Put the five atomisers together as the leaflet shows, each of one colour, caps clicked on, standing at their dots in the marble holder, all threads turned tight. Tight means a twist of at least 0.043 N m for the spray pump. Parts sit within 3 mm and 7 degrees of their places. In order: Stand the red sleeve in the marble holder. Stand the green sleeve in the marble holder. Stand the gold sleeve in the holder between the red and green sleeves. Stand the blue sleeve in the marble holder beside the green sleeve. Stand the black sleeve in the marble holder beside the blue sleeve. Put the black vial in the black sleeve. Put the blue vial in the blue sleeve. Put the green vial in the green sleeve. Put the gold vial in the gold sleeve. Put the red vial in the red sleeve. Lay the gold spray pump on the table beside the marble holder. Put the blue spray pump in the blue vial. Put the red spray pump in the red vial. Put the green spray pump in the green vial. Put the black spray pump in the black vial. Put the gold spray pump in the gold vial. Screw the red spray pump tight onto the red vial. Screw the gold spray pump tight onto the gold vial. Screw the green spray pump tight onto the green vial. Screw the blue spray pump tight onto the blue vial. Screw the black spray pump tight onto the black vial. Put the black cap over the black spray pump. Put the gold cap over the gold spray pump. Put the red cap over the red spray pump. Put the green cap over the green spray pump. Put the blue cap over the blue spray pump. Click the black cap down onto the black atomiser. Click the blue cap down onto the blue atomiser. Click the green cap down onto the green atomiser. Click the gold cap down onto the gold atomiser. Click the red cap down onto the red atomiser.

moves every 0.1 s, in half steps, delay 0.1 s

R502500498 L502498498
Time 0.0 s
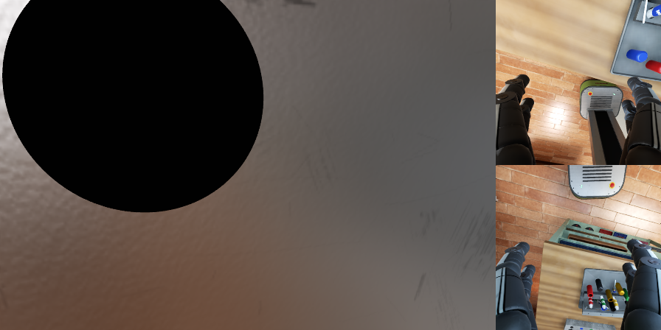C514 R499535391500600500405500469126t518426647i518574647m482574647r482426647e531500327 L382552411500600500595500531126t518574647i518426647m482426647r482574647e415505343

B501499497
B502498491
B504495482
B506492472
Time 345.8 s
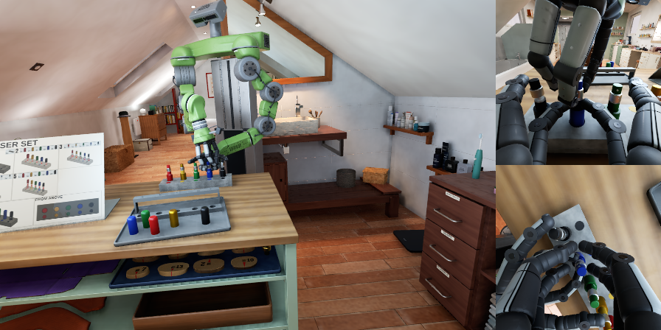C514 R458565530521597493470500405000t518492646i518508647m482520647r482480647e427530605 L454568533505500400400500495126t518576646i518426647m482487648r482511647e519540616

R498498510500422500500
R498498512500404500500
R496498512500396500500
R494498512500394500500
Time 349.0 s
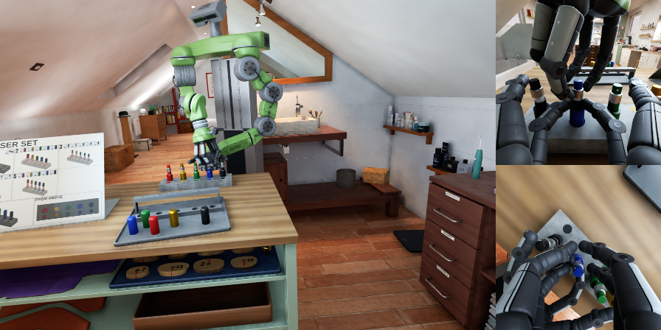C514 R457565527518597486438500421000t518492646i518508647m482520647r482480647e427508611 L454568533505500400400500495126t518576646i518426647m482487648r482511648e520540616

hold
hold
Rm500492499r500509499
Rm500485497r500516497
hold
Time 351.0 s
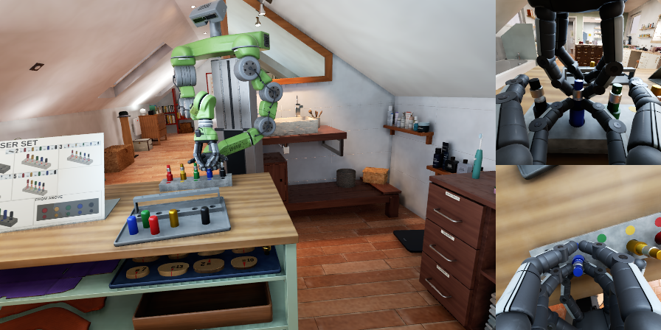C514 R452565526492598480408500540000t518492646i518508647m482513648r482486648e431512611 L454568533505500400400500495126t518576646i518426647m482487648r482511648e519540616

R490500508500606502500
R490500512500606502500
R494500512498606500500
R496500512498604500500
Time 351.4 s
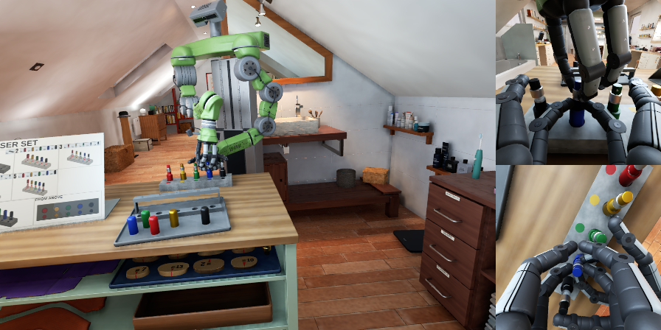C514 R450565528480597490455500590000t518492646i518508647m482513648r482486648e434510607 L454567533505500400400500495126t518576646i518426647m482487648r482511648e519540616

R496500514500606500500
R498500514500606500500
R502500514500606500500
R504500512500606500500
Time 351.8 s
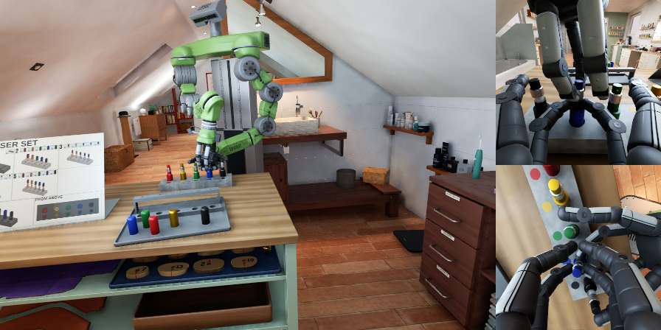C514 R450565531479597507533500595000t518492646i518508647m482513648r482486648e436508600 L454568533505500400400500495126t518576646i518426647m482487648r482511648e519540616

R504500512498606500500
R506500510498606500500
R508500508500606498500
R508500506500606498500
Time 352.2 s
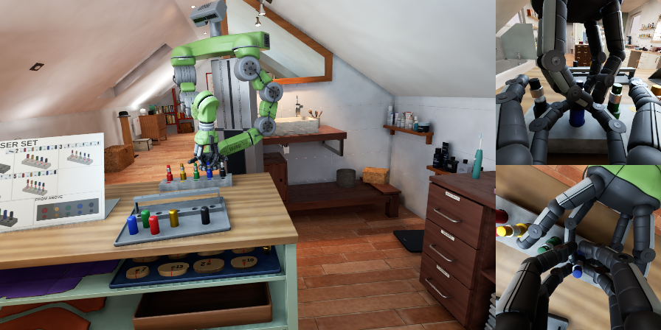C514 R453565534492597521594500533000t518492646i518508647m482513648r482486648e434509594 L454568533505500400400500495126t518576646i518426647m482487648r482511648e519540616

R510500504500604498500e482516500 Le500502500
R510500502500606500500e480518509
R510500500500606500500e480536511 Le498496500
R510500498500606498500e482548514 Le496490500
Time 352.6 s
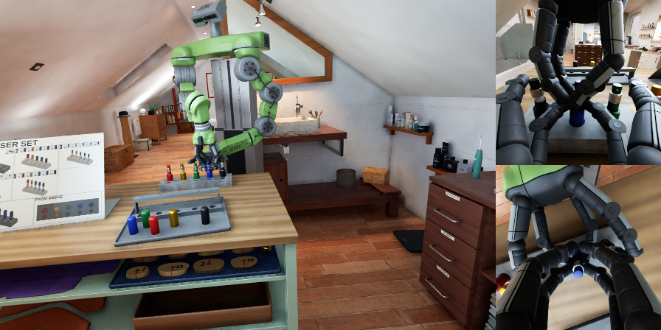C514 R455565534507598521594501465000t518492646i518508647m482513648r482486648e432512594 L454568533505500400400500495126t518576646i518426647m482487648r482511648e520541616

R508500496500606498500
R506502494500606498500
R504502492500606498500
R502500492500606500500
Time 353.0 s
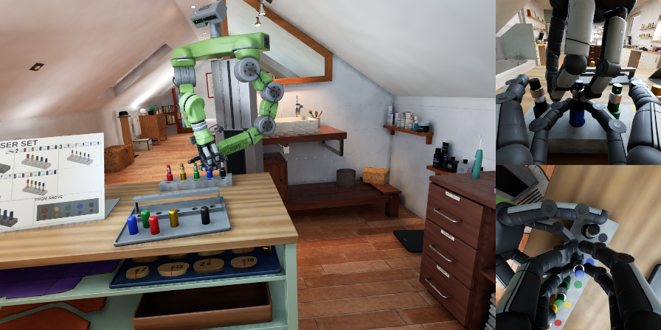C514 R457565531520597509540500409000t518492646i518508647m482514648r482486648e428522598 L454567533505500400400500495126t518576646i518426647m482487648r482511648e519540616

R502500492500602500500
R500500492498586500500 L500500502
R498500494498566498500
R498500498498536498500
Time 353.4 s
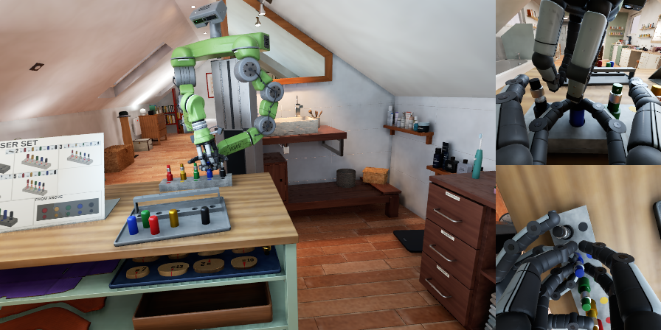C514 R458566529521598494473500404000t518492646i518508647m482514648r482486648e427530603 L454568533505500400400500495126t518576646i518426647m482487648r482511648e519540616

R498500500500512500500
hold
R500500502
Rm500505500r500495500
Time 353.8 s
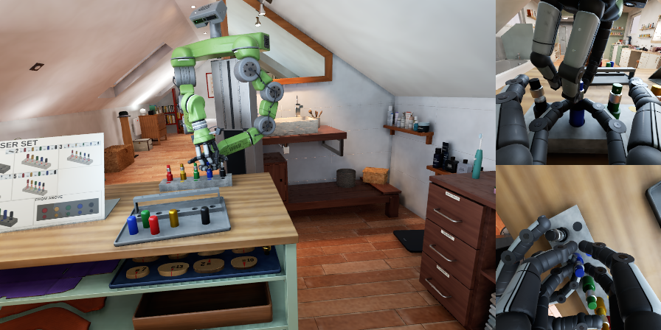C514 R458566529521598492463500407000t518492646i518508647m482514648r482486648e427531604 L454568533505500400400500495126t518576646i518426647m482487648r482511648e519540616

Rm500511500r500489500
Rm500513499r500487499
Rm500510500r500489500
Rm500500499r500499499
Rm500496499r500505499
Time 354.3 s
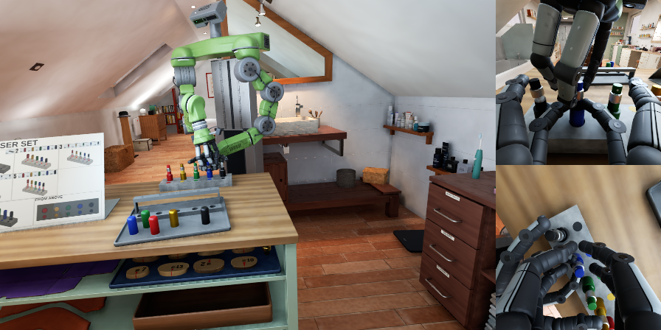C514 R457566528521598492463500407000t518492646i518508647m482525648r482475647e427531604 L454568533505500400400500495126t518576646i518426647m482487648r482511648e519540616

Rm500495499
hold
Rm500498500r500502500
hold
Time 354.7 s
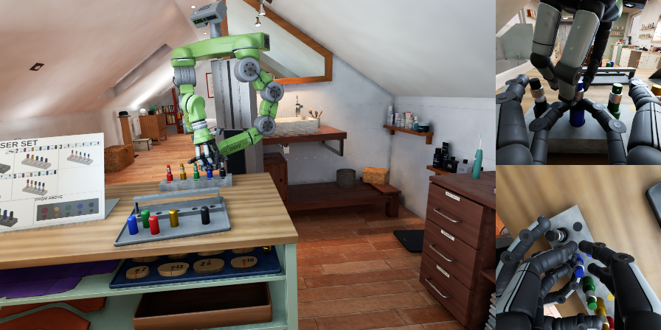C514 R458566529521597492463500407000t518492646i518508647m482520647r482480646e427531604 L454568533505500400400500495126t518576646i518426647m482487648r482511648e519540616

hold
R500498506500474500500
R500498508498446500500
R500498510498422500500
R498498512500404500500
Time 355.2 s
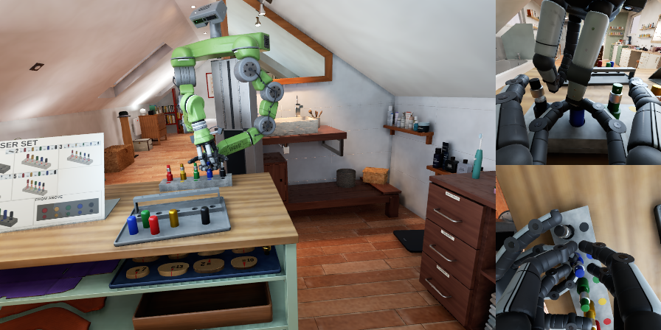C514 R458566530522597497489499401000t518492646i518508647m482520647r482480647e427530603 L454568533505500400400500495126t518576646i518426647m482487648r482511648e519540616

R496498514502396500500
R494498514500394500500
R492498512500394500500
R490498510500392500500
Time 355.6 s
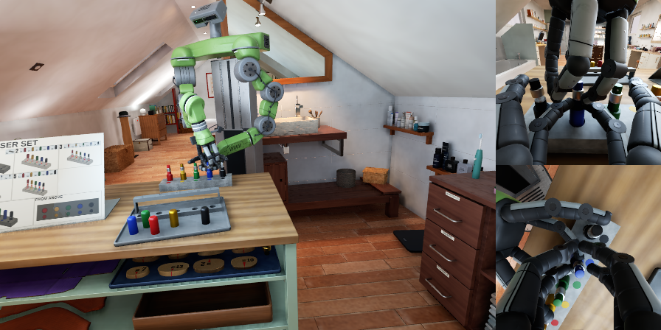C514 R457566533516597516569500428000t518492646i518508647m482520647r482480647e429520597 L454568533505500400400500495126t518576646i518426647m482487648r482511648e519540616

R490496508498392500500
R490498508500394500500
R488498504500394500500
R488498502498398500500
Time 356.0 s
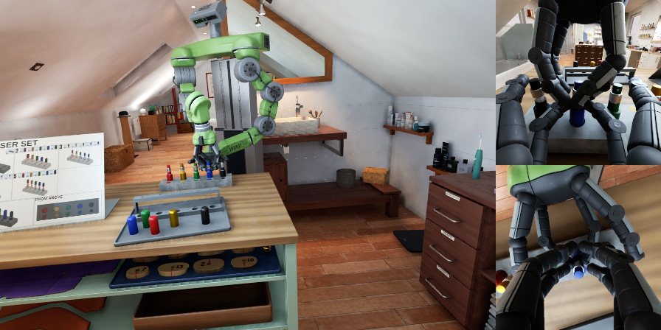C514 R454565534503597522599500490000t518492646i518508647m482520647r482480647e432513594 L454568533505500400400500495126t518576646i518426647m482487648r482511648e519540616

R490498500498414502500
R492498500500434502500
R496498500500464500500
R498500502500488500500
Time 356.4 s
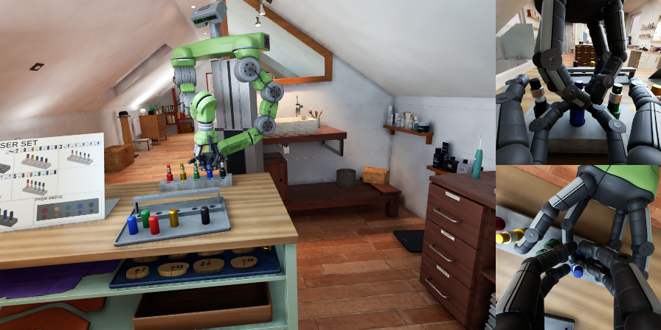C514 R452565534490597520589500546000t518492646i518508647m482520647r482480647e435508595 L454568533505500400400500495126t518576646i518426647m482487648r482511648e519540616

hold
hold
Rm500492500r500508500
Rm500485497r500515498
hold
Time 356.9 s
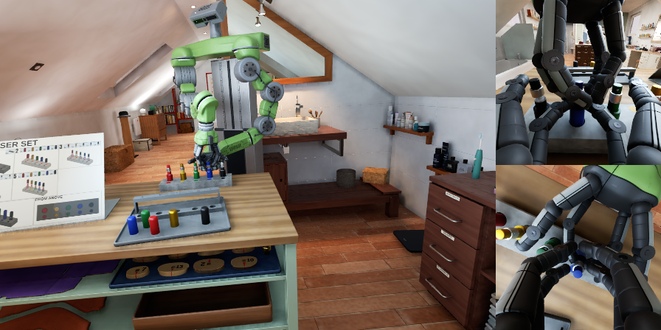C514 R452565534489597520588500548000t518492646i518508647m482517647r482483647e435507595 L454568533505500400400500495126t518576646i518426647m482487648r482511648e519540616

Rr500516496
Rm500482494r500518494
hold
Rr500516494
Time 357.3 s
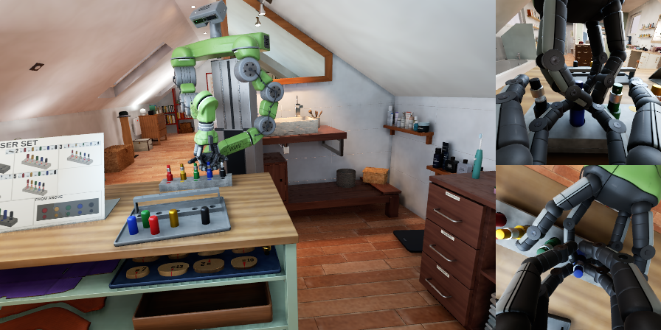C514 R452565533489597519588500548000t518492646i518508647m482514647r482487648e435507595 L454568533505500400400500495126t518576646i518426647m482487648r482511648e519540616

hold
Rr500517493
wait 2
R502500504500524500500
R504500504500550500500
R506500504500574500500
